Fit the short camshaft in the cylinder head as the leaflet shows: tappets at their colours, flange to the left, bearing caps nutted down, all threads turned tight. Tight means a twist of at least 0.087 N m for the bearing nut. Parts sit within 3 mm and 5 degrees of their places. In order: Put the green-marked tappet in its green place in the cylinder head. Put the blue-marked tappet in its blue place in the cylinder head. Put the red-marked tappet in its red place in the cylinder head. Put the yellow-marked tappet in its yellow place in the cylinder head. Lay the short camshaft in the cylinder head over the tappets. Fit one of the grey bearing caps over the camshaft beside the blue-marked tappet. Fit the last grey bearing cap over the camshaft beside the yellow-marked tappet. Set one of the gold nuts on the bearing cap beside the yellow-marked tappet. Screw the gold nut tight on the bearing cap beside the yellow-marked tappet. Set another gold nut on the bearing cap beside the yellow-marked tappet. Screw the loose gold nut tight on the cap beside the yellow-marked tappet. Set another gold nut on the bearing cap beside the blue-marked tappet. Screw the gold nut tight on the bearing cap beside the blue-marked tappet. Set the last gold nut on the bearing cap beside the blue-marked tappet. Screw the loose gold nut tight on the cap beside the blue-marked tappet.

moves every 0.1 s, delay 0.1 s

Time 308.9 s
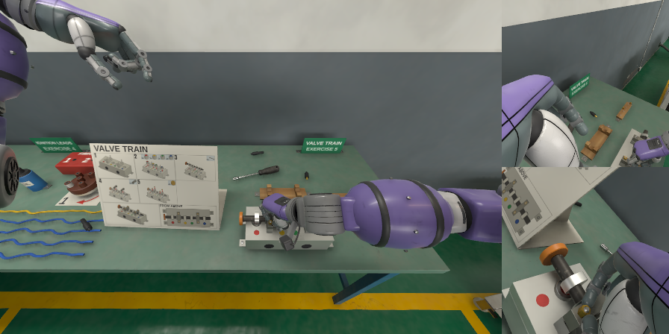C543 R516618316497600504446495584002t512534606i519558608m507545562r490543556e603554280 L445523337549577459436500423025t515481625i515425625m506457574r490460566e403541289 E500542

Rt503496500i499506500m500499506r500499505
Rt504498500m500500507r500497507
Rt504500500i499501499m500500506r500498507
Rm500500506r500499505
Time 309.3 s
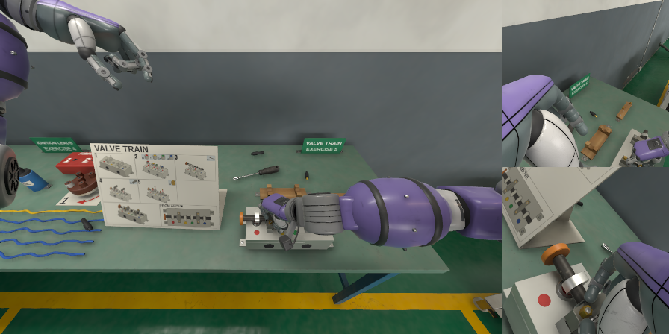C543 R516618316498600504446496584010t515529606i519564608m507544567r490542560e603553281 L445523337549577459436500423025t515481625i515425625m506457574r490460566e403541289 E500542

R500499500t501499500
R500494500i499501500r500500502
R502488501m500500501
R512486506500502500500
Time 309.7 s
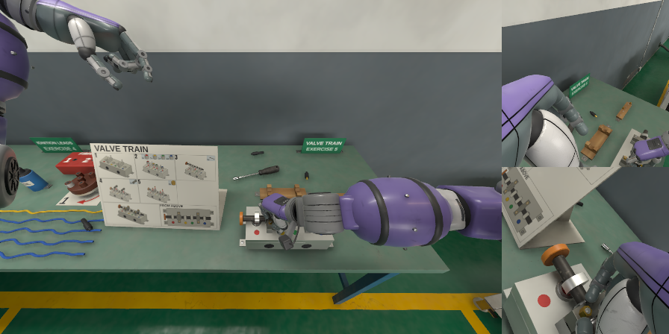C543 R516617316498600504446496584010t517529606i518565607m507544573r490541565e603552281 L445523337549577459436500423025t515481625i515425625m506457574r490460566e403541289 E500542

R525488512500504500500t501500500
R541489520500508500500
R552489526500511500500
R556492528500514500500e522483474
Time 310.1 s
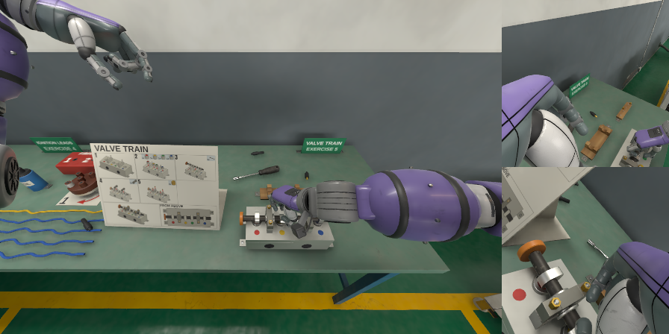C543 R525612320498600504450496587011t518529606i517565608m507544574r490540566e609548275 L445523337549577459436500423025t515481625i515425625m506457574r490460566e403541289 E500542

R557494528500515500500
R557496528500517500500
R558498528500518500500
R559501529500519499500m500500501
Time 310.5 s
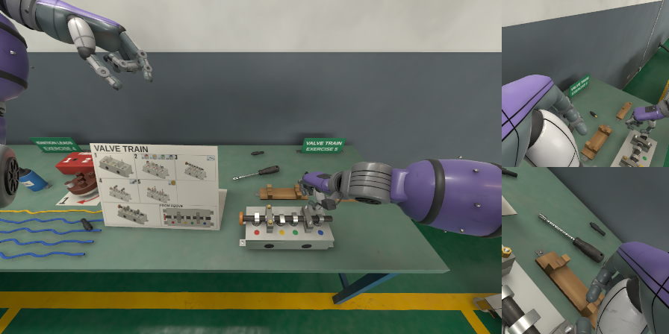C543 R545609330498600504466495594011t518529606i517565608m507544574r490540566e617542265 L445523337549577459436500423025t515481625i515425625m506457574r490460566e403541289 E500542

R558503528500519499500
R557507528501519500500e502498496
R557513528501519500500
R554521527500517499500
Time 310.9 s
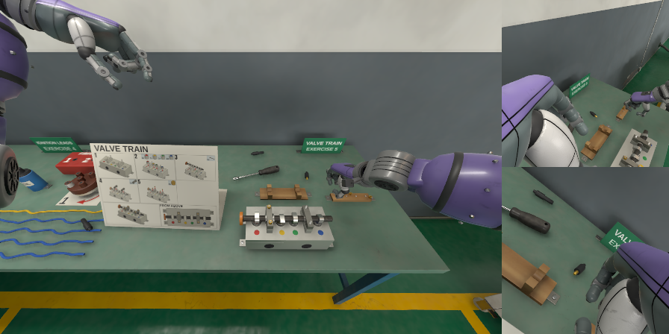C543 R572610343499600504496496600011t518529606i517565608m507544574r490540566e619541260 L445523337549577459436500423025t515481625i515425625m506457574r490460566e403541289 E500542

R552530525500516499500
R545537522501514500500
R539542519501512500500
R532540516500508499500
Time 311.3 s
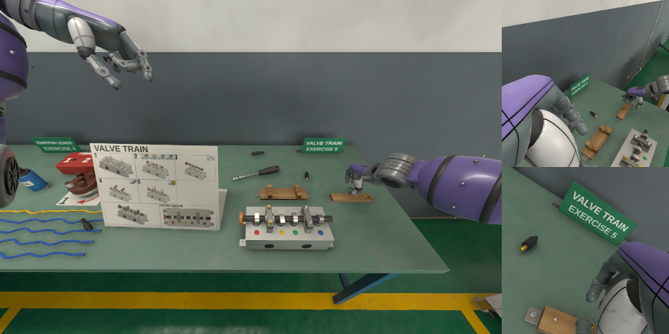C543 R591619352500600504517496599011t518529606i517565608m507544574r490540566e617545263 L445523337549577459436500423025t515481625i515425625m506457574r490460566e403541289 E500542

R525533513500504499500
R518523509e490509512
R512516506e493505508
R506507504
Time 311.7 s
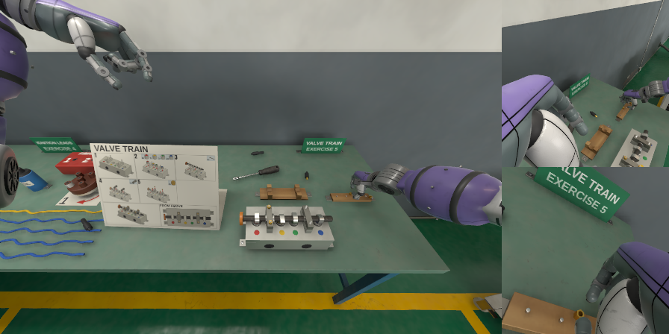C543 R605635359501600504526496596011t518529606i517565608m507544574r490540566e612551269 L445523337549577459436500423025t515481625i515425625m506457574r490460566e403541289 E500542

hold
hold
R500500500
R500501500500501500500
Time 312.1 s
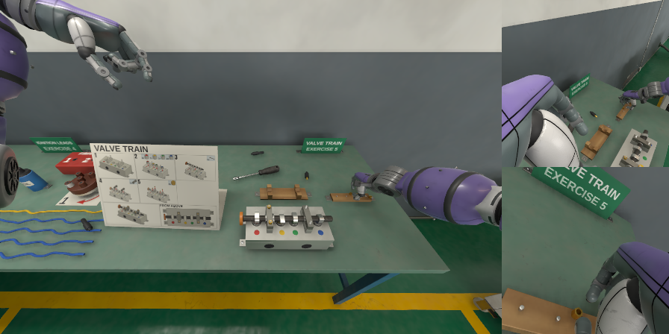C543 R606637360501600504526496596011t518529606i517565608m507544574r490540566e611552270 L445523337549577459436500423025t515481625i515425625m506457574r490460566e403541289 E500542

R500502501500503500500
R500502501500505500500
R501505502500510500500
R501507504500514500500
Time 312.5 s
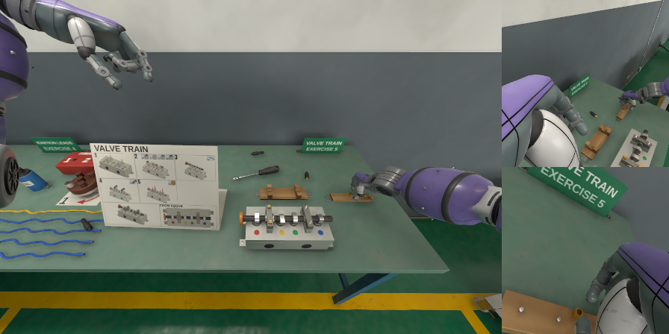C543 R606637360501600504530495595011t518529606i517565608m507544574r490540566e611552271 L445523337549577459436500423025t515481625i515425625m506457574r490460566e403541289 E500542

R501509504500514500500
R501509504500511499500
R500510502500507499500
R501508501
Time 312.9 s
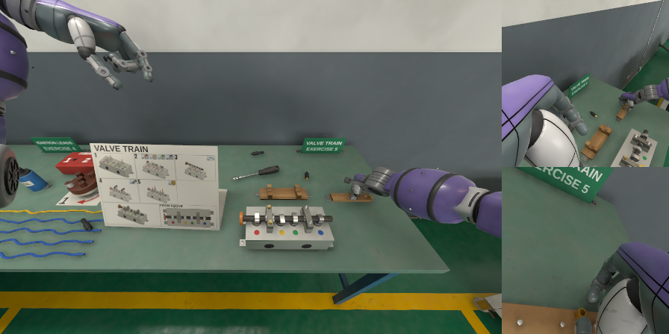C543 R607641361502600504547496588011t518529606i517565608m507544574r490540566e608556274 L445523337549577459436500423025t515481625i515425625m506457574r490460566e403541289 E500542

R501505500
hold
hold
Rt499503500i500497500
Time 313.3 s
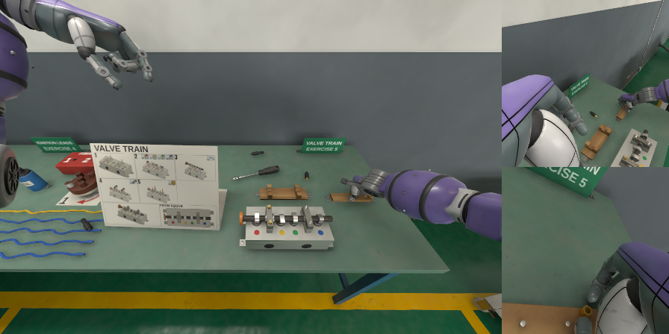C543 R607643362503600504549495587011t518529606i517565608m507544574r490540566e606557275 L445523337549577459436500423025t515481625i515425625m506457574r490460566e403541289 E500542

Rt500505500i501495500
R500500500
Ri500495500
Ri500495500
Rt500501500i501495500
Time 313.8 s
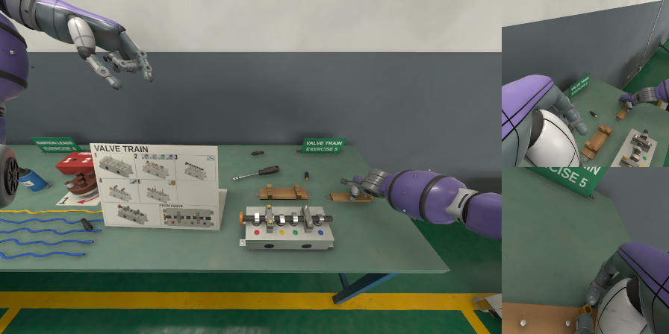C543 R607643362503600504549495587003t518534606i518560608m507544574r490540566e606557274 L445523337549577459436500423025t515481625i515425625m506457574r490460566e403541289 E500542

Rt500502500i501495500
Rt500499500i500499500
Rt500502498i500498498m500500499r500500499
Rt501505497i501495496m500500497r500500497
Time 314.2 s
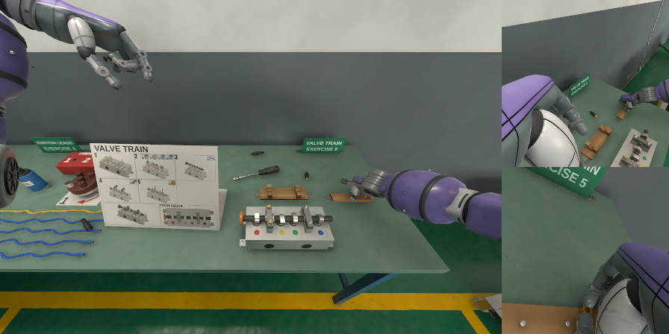C543 R607643362503600504549495587001t518534607i519556608m507544574r490540566e606557274 L445523337549577459436500423025t515481625i515425625m506457574r490460566e403541289 E500542

Rt501507496i501494496
Rt501506497m500500497r500500497
Rt500507497i501493497m500500497r500500497
Rm500500497
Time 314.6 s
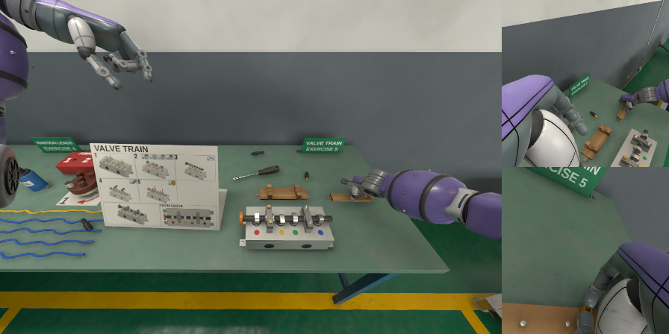C543 R607643362503600504549495587000t518535605i519556607m507544571r490540563e606557274 L445523337549577459436500423025t515481625i515425625m506457574r490460566e403541289 E500542

Rm500500497r500500497
R500499500
R500495500t501507497m500500497r500501497
R499491500
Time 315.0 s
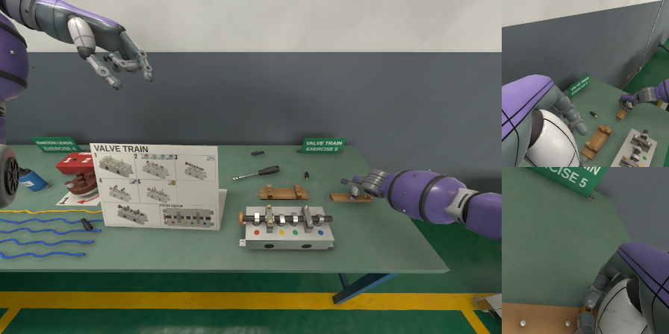C543 R607643362503600504549495587000t517535606i519556608m507544568r490541560e606557274 L445523337549577459436500423025t515481625i515425625m506457574r490460566e403541289 E500542

R496487498500499500500m500500497r500501498
R491486495500496501500
R480485490500489501500m500501497r500501499
R470485484500481500500e514486486
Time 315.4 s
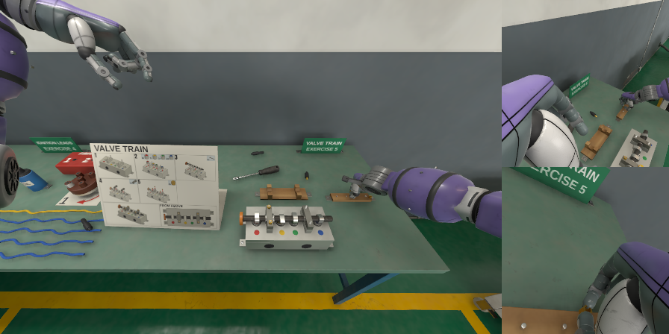C543 R605638361502600504547495588000t517535606i519556608m507544565r490542557e609555273 L445523337549577459436500423025t515481625i515425625m506457574r490460566e403541289 E500542

R465484481500475500500e515484485
R464484480500471500500e514484485
R466487481500470500500
R468486483500469501500
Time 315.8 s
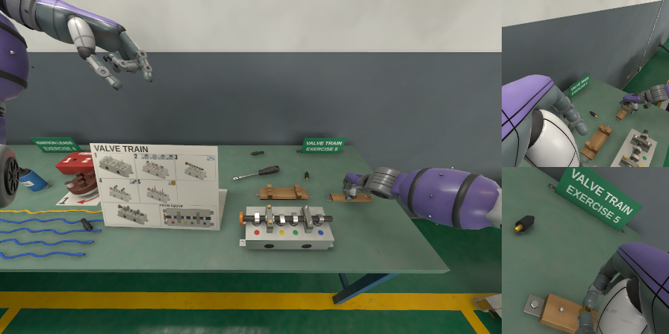C543 R592632354501600505517495598000t517535606i519556608m507545563r490542556e615549267 L445523337549577459436500423025t515481625i515425625m506457574r490460566e403541289 E500542

R469487483499469501500
R469487484499469501500
R470487484500470500500
R469486484500469501500
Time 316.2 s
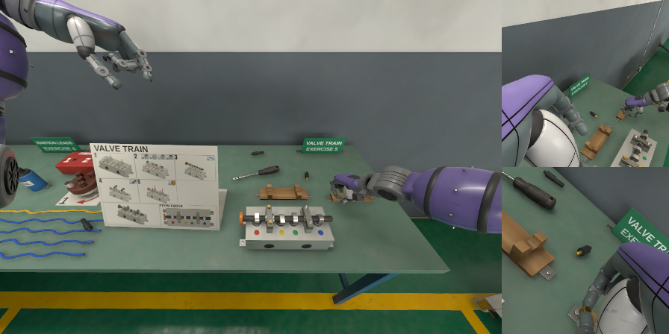C543 R579627347499600504474495597000t517535606i519556608m507545563r490542556e617544263 L445523337549577459436500423025t515481625i515425625m506457574r490460566e403541289 E500542

R468486483500469501500
R466486483500469501500
R462485481499469500500e497495506
R459483479499470500500e496496508
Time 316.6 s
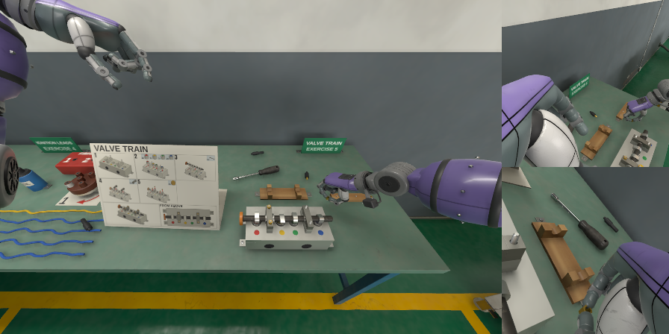C543 R568622341497600504441495580000t517535606i519556608m507545563r490542556e618540264 L445523337549577459436500423025t515481625i515425625m506457574r490460566e403541289 E500542

R460484479500477500500e496496508
R463487480500485500500
R472492486
R482497491
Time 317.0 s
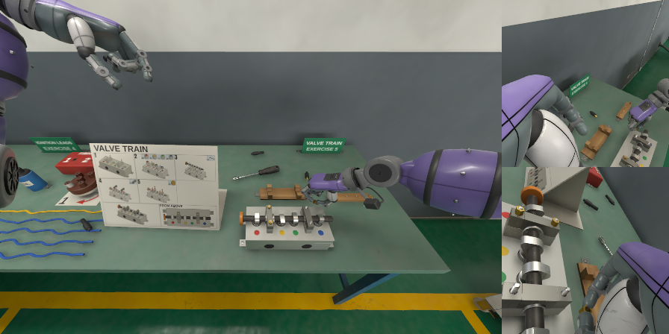C543 R550615331496600503415495552000t517535606i519556608m507545563r490542556e616538267 L445523337549577459436500423025t515481625i515425625m506457574r490460566e403541289 E500542

R491500495
R497501498499500501500
hold
hold
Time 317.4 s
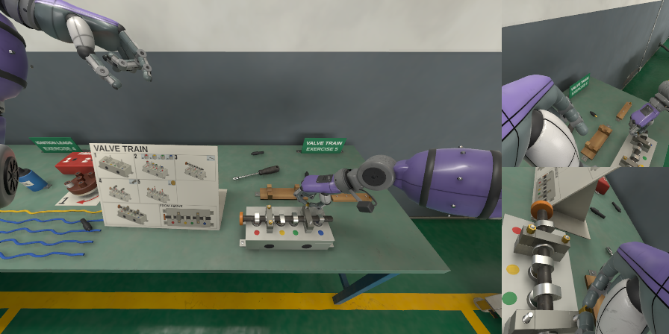C543 R545614329496600503414495551000t517535606i519556608m507545563r490542556e615537268 L445523337549577459436500423025t515481625i515425625m506457574r490460566e403541289 E500542

R500501501
R500502501
R500503500
R500503500
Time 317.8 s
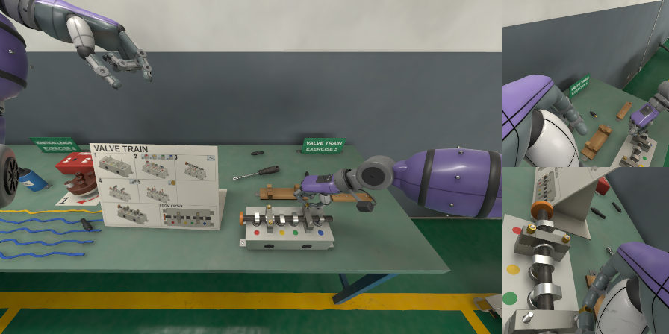C543 R545614329496600502414495551000t517535606i519556608m507545563r490542556e615538268 L445523337549577459436500423025t515481625i515425625m506457574r490460566e403541289 E500542

R500504500
R500504500
R500505500
R500505500
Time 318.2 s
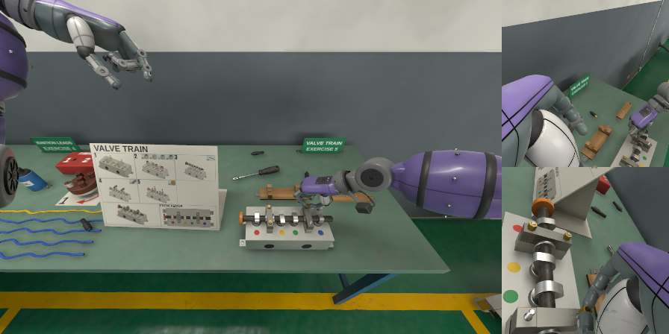C543 R545616329496600502414495551000t517535606i519556608m507545563r490542556e615538268 L445523337549577459436500423025t515481625i515425625m506457574r490460566e403541289 E500542

hold
hold
R501501500500509499500t502508497i502492496r500501499
R501501499500518499500i502492495
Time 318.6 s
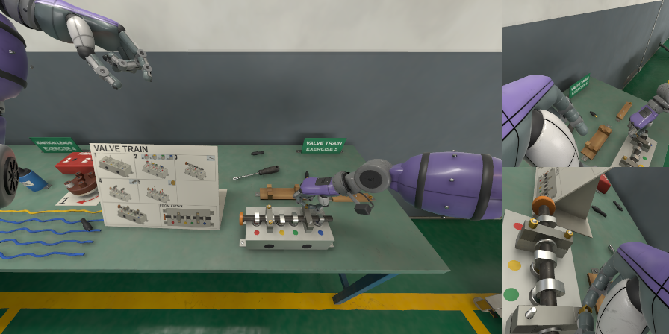C543 R545617329496600502414495551000t517535606i519556608m507545563r490542556e615539269 L445523337549577459436500423025t515481625i515425625m506457574r490460566e403541289 E500542

R501501499500525500500t502508496i502491495
R500501498500528500500
R500501498500532500500
R500501498500538500500
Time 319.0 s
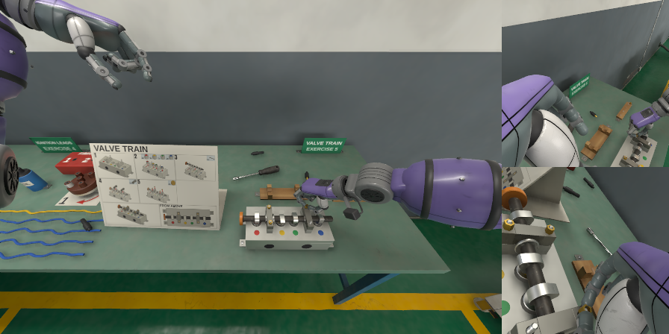C543 R546617329497600503433496574000t518535606i520556608m507545563r490543556e616539266 L445523337549577459436500423025t515481625i515425625m506457574r490460566e403541289 E500542

R500500498501545500500
R500500498501550500500
R500500498501553500500e478521525
R499500499500553500500
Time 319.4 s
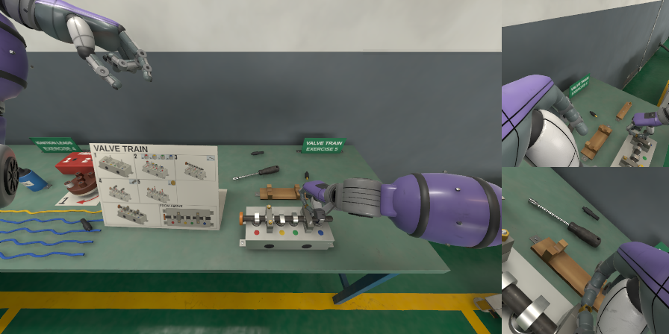C543 R546617329499600504487496599000t518535605i521556608m507545563r490543556e614548268 L445523337549577459436500423025t515481625i515425625m506457574r490460566e403541289 E500542

R499500499500552499500
R499500499500551499500e462522533
R499500499500548499500
R498500499500540499500e468514522
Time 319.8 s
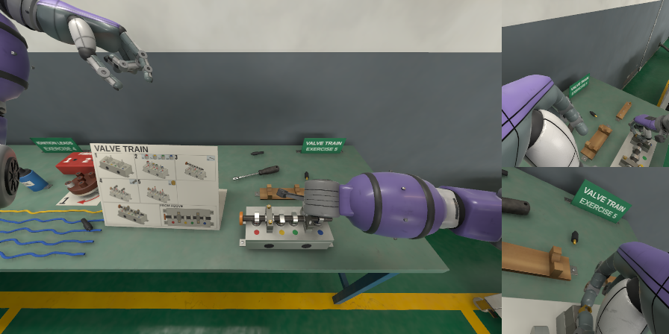C543 R547617329502600504549496587000t518535606i521555608m507545563r490543556e601557281 L445523337548577459436500423025t515481625i515425625m506457574r490460566e403541289 E500542

R498500499500531499500e475504518
R499500500500518500500
R499500500500508500500
hold
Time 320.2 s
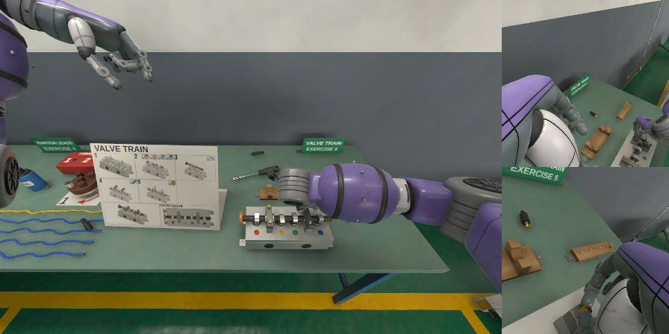C543 R546617328504600503586495551000t518535606i521555608m507545563r490543556e592560287 L445523337548577459436500423025t515481625i515425625m506457574r490460566e403541289 E500542

hold
R499500501500498500500t501505498i500494496
R499500501500495500500t500501500i500499500
R500500501500488500500t500499500i500501500e508492498
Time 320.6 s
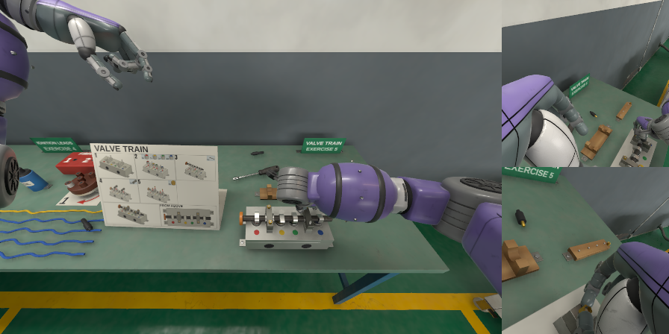C543 R546617328504600503587495549000t518535606i521555608m507545563r490543556e591560288 L445523337549577459436500423025t515481625i515425625m506457574r490460566e403541289 E500542

R500500501500480500500t500498500i500502500
R500500501500469500500t500497501i500502500
R501499502500459500500t500497501i500502500
R501499501500454500500t500495500i499507500m500499503r500499503e534480474
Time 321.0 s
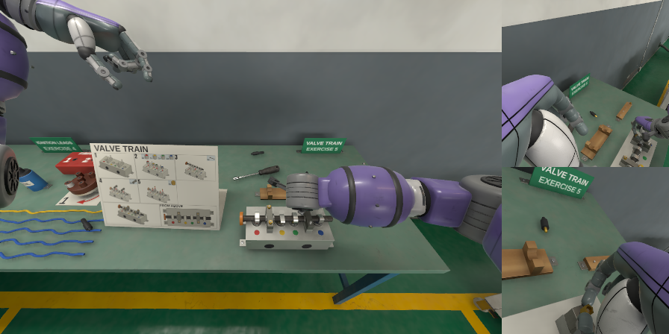C543 R546617328503600504570495571003t518533606i520558608m507545563r490543556e597556285 L445523337549577459436500423025t515481625i515425625m506457574r490460566e403541289 E500542

R500500501500452500500t500498500m500498507r500497506
R500500501499449500500i498504500m499499508r500497506
R500500501499449501500m499499507r500498506e528480468
R500500501500449501500m500500505r500500505
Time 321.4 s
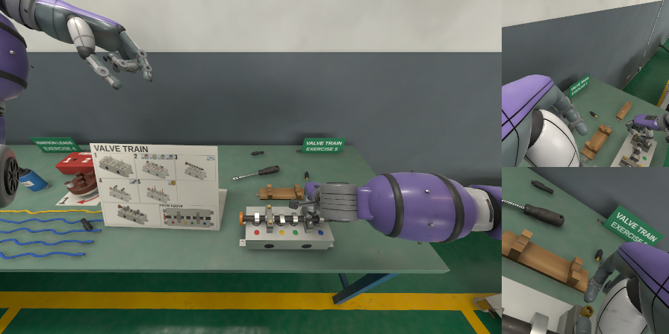C543 R546617329502600504510495599009t518530606i519564608m507543569r490541561e610549273 L445523337549577459436500423025t515481625i515425625m506457574r490460566e403541289 E500542

R500500500500452501500m500500503
R500500501500459501500r500500502e506480494
R500499502500468502500t499500500i499500500
R499499502500473501500e495476511
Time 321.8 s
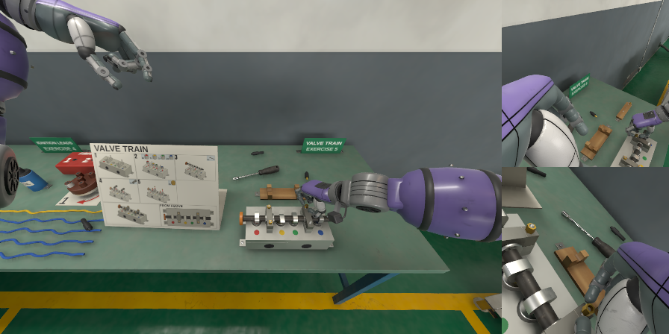C543 R546617328499600504447496584009t518530606i518564608m506543574r490540566e616541266 L445523337549577459436500423025t515481625i515425625m506457574r490460566e403541289 E500542

R500500501500474500500m500500501
R501500502500476500500e494488510
R500500502500477500500e498507503
R499500500500477500500
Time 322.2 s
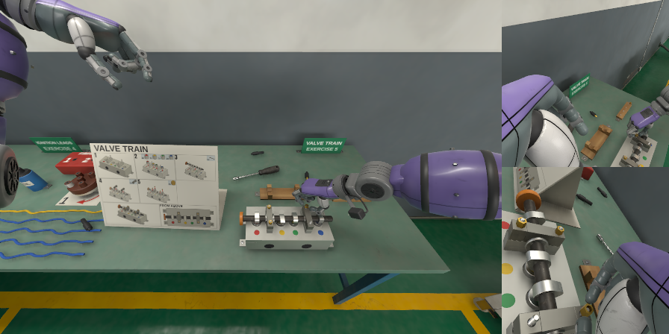C543 R546617329497600503422496563009t517530606i518564608m506543574r490540566e614533270 L445523337549577459436500423025t515481625i515425625m506457574r490460566e403541289 E500542

R499500499500477500500e499522500
R499500500500469500500
R499501499499459500500
R497500500500452501500
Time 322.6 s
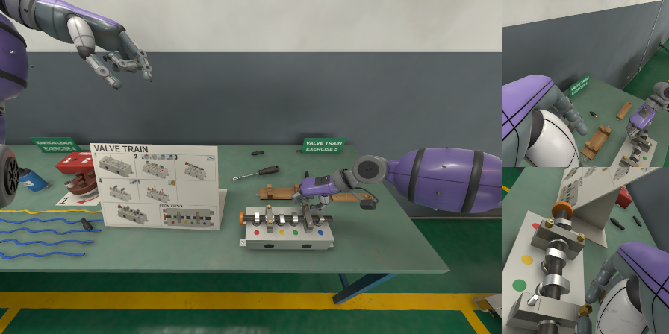C543 R546617329497600501404496529009t517530606i517564608m506543574r490540566e613541271 L445523337549577459436500423025t515481625i515425625m506457574r490460566e403541289 E500542

R497500500500449501500
R498500500500450500500
R499500499500449500500e462504534
R499501499500449499500
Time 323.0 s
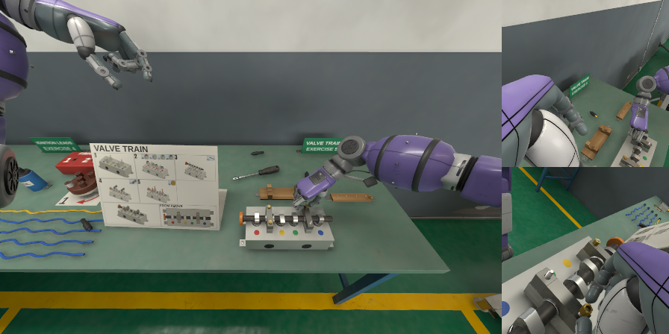C543 R545617329495600498408495461009t517530606i517564608m506543574r490540566e602547283 L445523337548577459436500423025t515481625i515425625m506457574r490460566e403541289 E500542

R500500499500449499500
R500501499500451498500e461497525
R501501499501452499500
R501501500501460499500e472493515
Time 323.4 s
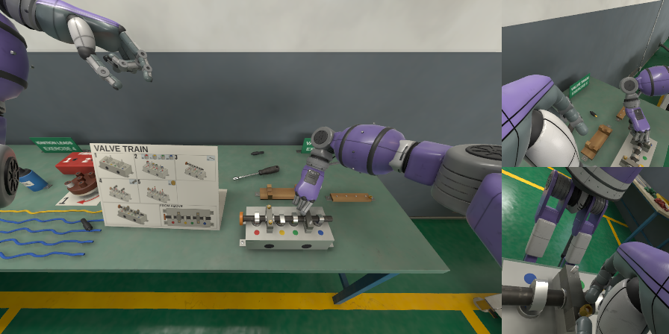C543 R544617328496600496447494415009t517530606i517564608m506543574r490540566e587547295 L445523337548577459436500423025t515481625i515425625m506457574r490460566e403541289 E500542

R501501500500470499500
R501500500500482498500
hold
R500500500501498500500
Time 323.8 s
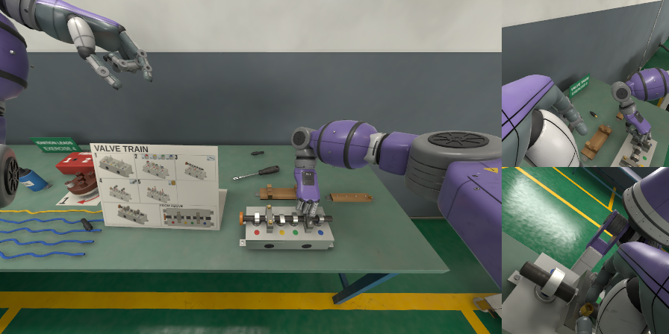C543 R545618328499600495496495400009t517530606i517564608m506543574r490540566e578546299 L445523337549577459436500423025t515481625i515425625m506457574r490460566e403541289 E500542

hold
hold
Rt500501500i500498500
Rt500505500i501494500
